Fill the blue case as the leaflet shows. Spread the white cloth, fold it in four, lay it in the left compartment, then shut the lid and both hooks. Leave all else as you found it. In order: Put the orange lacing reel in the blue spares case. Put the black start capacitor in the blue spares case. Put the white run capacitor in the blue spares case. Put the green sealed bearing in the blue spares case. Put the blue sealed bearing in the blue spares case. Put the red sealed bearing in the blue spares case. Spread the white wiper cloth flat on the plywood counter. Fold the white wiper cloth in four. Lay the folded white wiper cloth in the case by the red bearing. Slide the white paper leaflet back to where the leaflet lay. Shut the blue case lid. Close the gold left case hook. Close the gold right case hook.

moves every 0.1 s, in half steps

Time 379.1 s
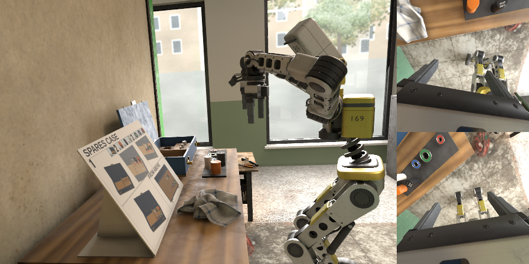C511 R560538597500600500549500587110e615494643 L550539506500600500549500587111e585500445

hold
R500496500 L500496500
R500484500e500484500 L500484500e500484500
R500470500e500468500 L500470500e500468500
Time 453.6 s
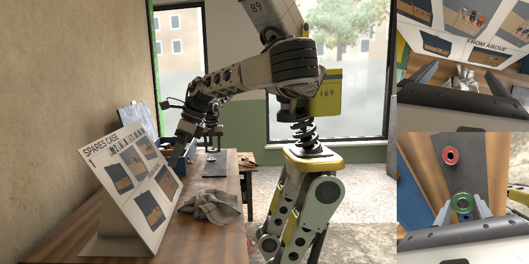C511 R511587586500600500599500489051e555508636 L477555448458591505511500599111e543493389

R483420514e517478507
R466428529e510478506
R446446548
R430464559
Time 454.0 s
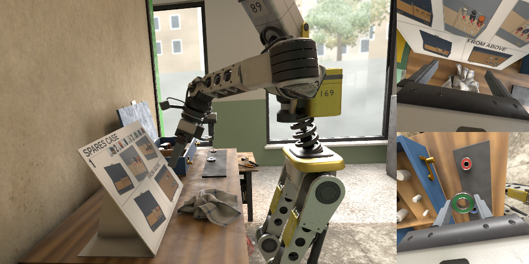C511 R502573593500600500599500489051e558504637 L477555448458591505511500599111e543493389

R419482567
R417496570
R417504570
R418508569
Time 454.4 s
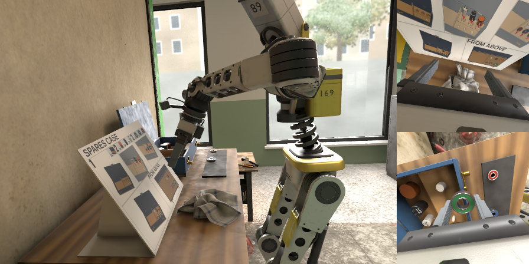C511 R484572608501600500599499489051e551504635 L477555448458591505511500599111e543493389

R431516558
R451524543
R473526524
R488520509
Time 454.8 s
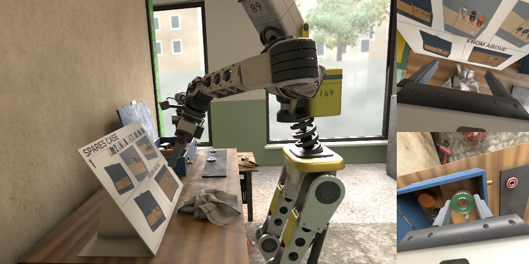C511 R475577615500600500599500489051e544506631 L477555448458591505511500599111e543493389

R496512503
hold
hold
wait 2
R500502500
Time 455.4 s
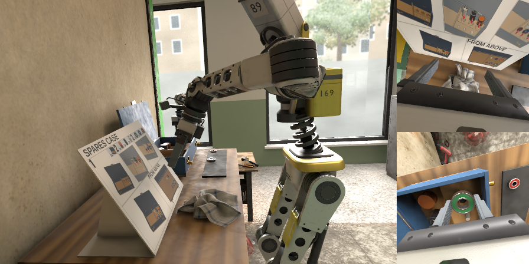C511 R475578616500600500599500489051e543506631 L477555448458591505511500599111e543493389

R499504502
R499508502e498494499
R498510499
R498508499
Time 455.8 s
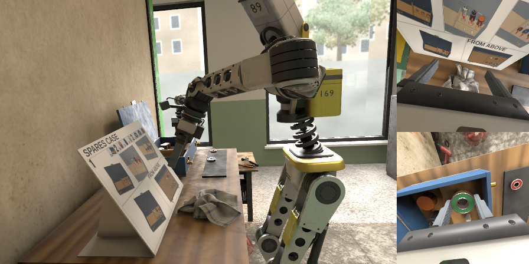C511 R475580616500600500599500489051e543506631 L477555448458591505511500599111e543493389

R500510500
R500510500
R501510498
R500508500
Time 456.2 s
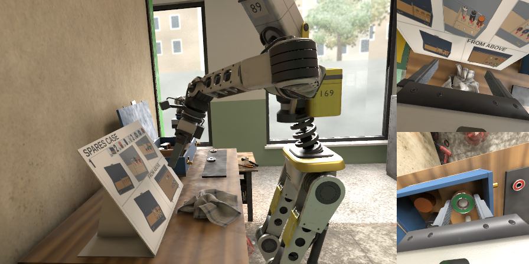C511 R475582616500600500599500489051e542507630 L477555448458591505511500599111e543493389

R500508500
R500510500
R500510500
R500510500
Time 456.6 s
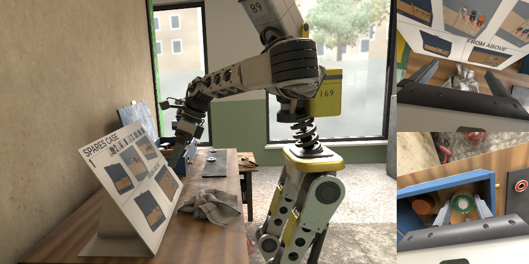C511 R475584616500600500599500489051e542507630 L477555448458591505511500599111e543493389

R500508500
hold
hold
R500502500500500500510
hold
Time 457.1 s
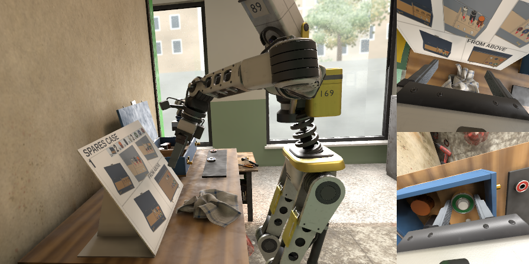C511 R475585616500600500599500489060e542508630 L477555448458591505511500599111e543493389

hold
hold
R500494500
R500482500
R503462495
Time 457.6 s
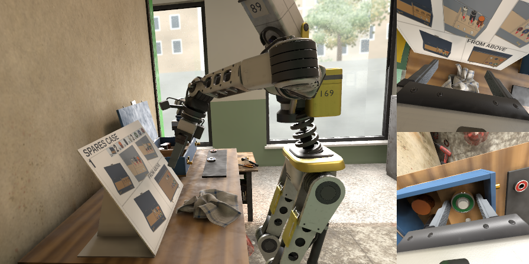C511 R475583616500600500599500489061e542507630 L477555448458591505511500599111e543493389

R509442489
R520438472
R536452449
R551470430500500500503
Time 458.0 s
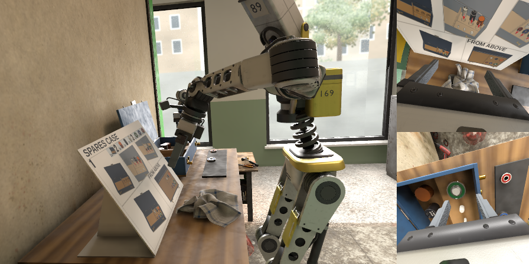C511 R479572609500600500599500489061e546503632 L477555448458591505511500599111e543493389

R559484419
R563494412
R562498409
R561508412e495498497
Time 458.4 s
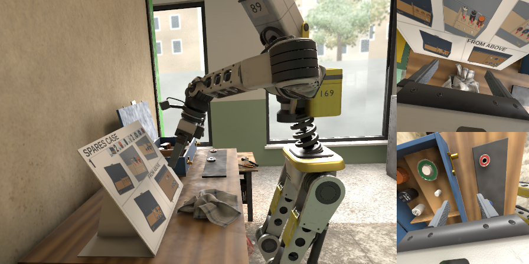C511 R492569591499600500599501489064e549503634 L477555448458591505511500599111e543493389

R558524418e485502494
R554542425e478508490
R550556432e472520484
R540554445
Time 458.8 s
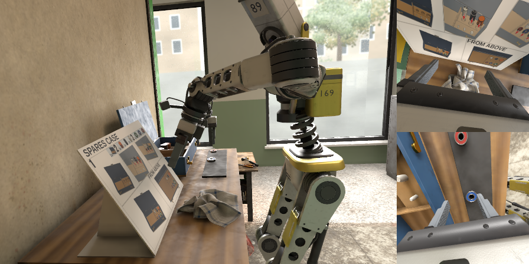C511 R504577575499600501599501489064e545505632 L477555448458591505511500599111e543493389

R527540460
R515522477
R508508491
R501502498
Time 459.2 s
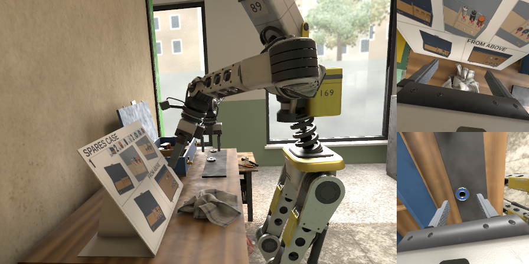C511 R508583569500600500599500489064e542508630 L477555448458591505511500599111e543493389

hold
hold
hold
R499514502
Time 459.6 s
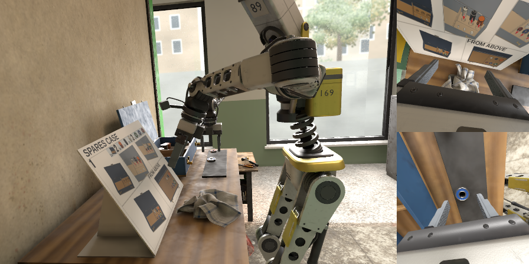C511 R508583569500600500599500489064e542508630 L477555448458591505511500599111e543493389

R499530502
R498544499
R498550499
R500542500
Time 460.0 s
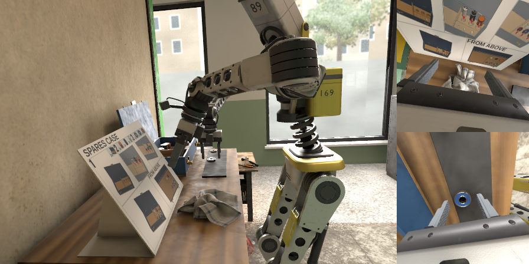C511 R508593569500600500599500489064e540511628 L477555448458591505511500599111e543493389

R499526502
R500510500
R500502500
hold
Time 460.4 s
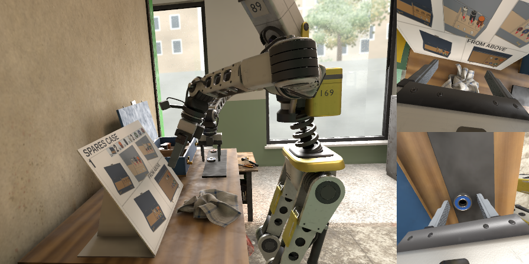C511 R508595569500600500599500489064e540513628 L477555448458591505511500599111e543493389

R500500500500500500469
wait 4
R500500500500500500492
hold
hold
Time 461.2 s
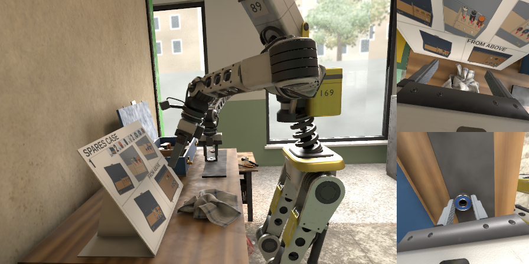C511 R508595569500600500599500489038e540513628 L477555448458591505511500599111e543493389

R500486500
R500470500
R499446502
R496428503e509464509
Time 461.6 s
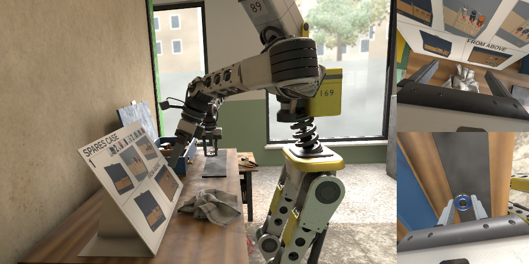C511 R508587569500600500599500489038e541511629 L477555448458591505511500599111e543493389

R483422514
R468428528
R449444547
R433464559
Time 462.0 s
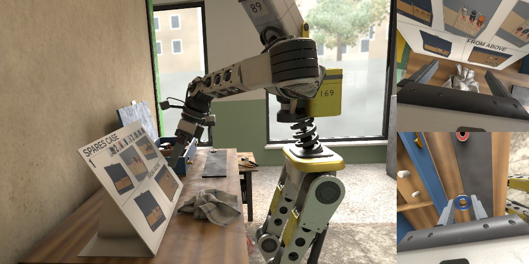C511 R499573577500600500599500489038e544504631 L477555448458591505511500599111e543493389

R423482567
R419494571
R418504573
R422510569
